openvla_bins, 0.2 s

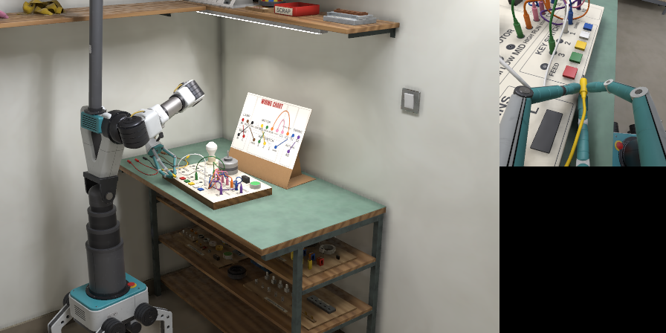R -350 36 3034, 55 75 -38, -83 43 -35, 8, tips 0 -10 198, 10 7 199, -8 5 198. Base. Camera 1935, 0 -94 -34

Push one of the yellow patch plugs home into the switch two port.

132 115 114 128 105 158 0 128 129 127 127 126 127 129 128 127 128 128 128
